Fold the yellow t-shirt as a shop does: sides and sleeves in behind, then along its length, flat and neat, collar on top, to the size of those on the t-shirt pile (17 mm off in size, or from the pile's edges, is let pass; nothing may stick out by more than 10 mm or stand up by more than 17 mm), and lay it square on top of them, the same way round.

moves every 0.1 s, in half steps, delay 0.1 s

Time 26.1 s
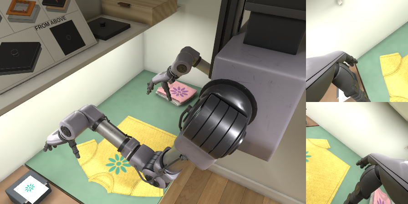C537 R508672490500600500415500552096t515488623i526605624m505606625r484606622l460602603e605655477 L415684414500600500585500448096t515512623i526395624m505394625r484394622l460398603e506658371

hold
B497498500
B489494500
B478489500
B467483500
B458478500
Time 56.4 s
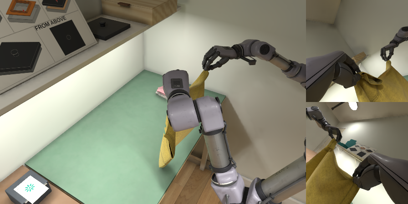C537 R560631484433571480432430480000t514546622i521556625m505556625r489550622l471552610e683644484 L522613421499568573501573432000t515452621i522440625m505441625r489446622l470445609e563660340

hold
hold
hold
hold
hold
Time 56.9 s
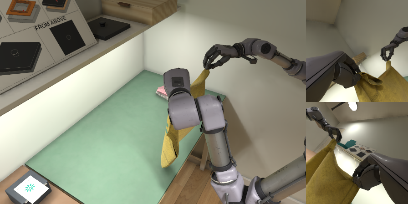C537 R561630484433571480432430480000t514546622i521556625m505556625r489550622l471552610e684642486 L522612421499568573501573432000t515452621i522440625m505441625r489446622l470445609e562660341

hold
hold
hold
hold
hold
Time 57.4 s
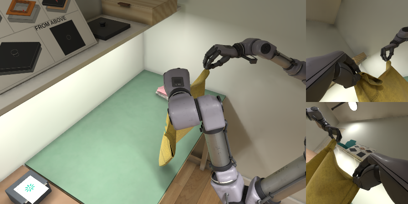C537 R561630484433571480432430480000t514546622i521556625m505556625r489550622l471552610e684642486 L522612421499568573501573432000t515452621i522440625m505441625r489446622l470445609e563660341

hold
hold
hold
hold
hold
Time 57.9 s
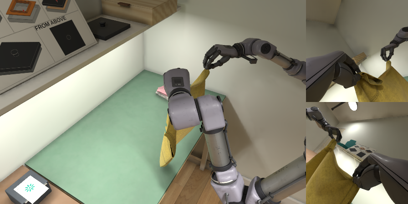C537 R561630484433571480432430480000t514546622i521556625m505556625r489550622l471552610e684642486 L522612421499568573501573432000t515452621i522440625m505441625r489446622l470445609e563660341

hold
hold
hold
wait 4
B494500500
B480500500
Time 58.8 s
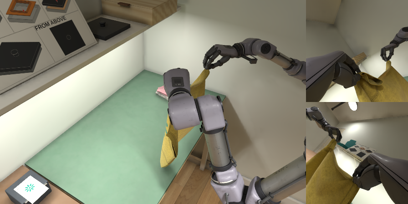C537 R561630484433571480432430480000t514546622i521556625m505556625r489550622l471552610e684642486 L522612421499568573501573432000t515452621i522440625m505441625r489446622l470445609e563660341

B465500500
R505502497500500500500 B456500500
B455500500
B463500500
R500500500 B480500500
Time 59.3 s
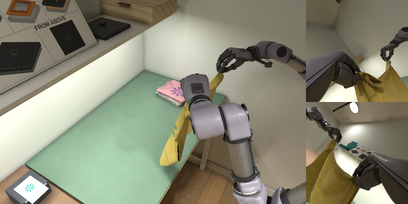C537 R576630475432571480432430480000t514546622i521556625m505556625r489550622l471552610e699642477 L537612412499568573501573432000t515452621i522440625m505441625r489446622l470445609e578660332

hold
hold
hold
hold
hold
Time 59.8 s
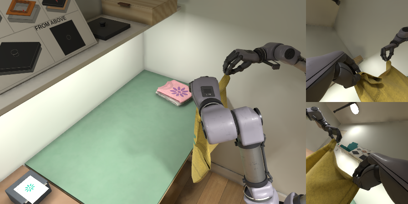C537 R580630472432571480432429480000t514546622i521556625m505556625r489550622l471552610e703642474 L541612409499568573501573432000t515452621i522440625m505441625r489446622l470445609e582660329

hold
hold
R500502500 L500502500
R500506500 L500506500
R500510500501500498500 L500510500498500499500
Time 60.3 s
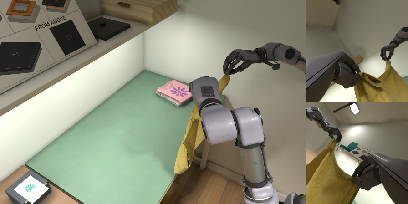C537 R580630472432571480432429480000t514546622i521556625m505556625r489550622l471552610e703642474 L541612409499568573501573432000t515452621i522440625m505441625r489446622l470445609e582660329

R500514500 L500514500
R499520502501500498500 L499520502498498501500
R499524502501500498500 L499524502496498501500
R497528503501500496500 L497526503496498501500
R494530505501500496500 L495528503494496500500
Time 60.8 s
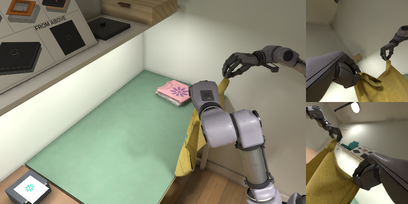C537 R580636473434572480431431479000t514546622i521556625m505556625r489550622l471552610e702645470 L541617410498570571502571430000t515452621i522440625m505441625r489446622l470445609e586661330

R494528505501500496500 L495530503
R496528505501500496500 L494528505496498501500
R494528505501500496500 L494528505496498501500
R494526507 L494526505496498501500
R494526507501500496500 L493526504496496499500
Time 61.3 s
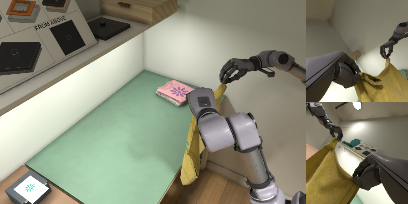C537 R579644474436575481428433479000t514546622i521556625m505556625r489550622l471552610e699650466 L540625411497573568503568427000t515452621i522440625m505441625r489446622l470445609e591663333

R492524506 L492524506496496499500
R489524507501500496500 L491524508496498501500
R489524507 L489524509496498501500
R488524507501502498500 L485522508496498501500
R487524509501502498500 L485522510496496499500
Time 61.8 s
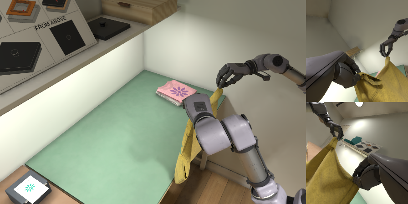C537 R576650476438576481427435478000t514546622i521556625m505556625r489550622l471552610e695653463 L537631412495575565505566425000t515452621i522440625m505441625r489446622l470445609e593663335

R485522510501502496500 L485522510496496499500
R484520512 L484520512496498501500
R482520511501502498500 L480518513496498501500
R483518509501502498500 L480518513
R484516512 L482518511498496499500
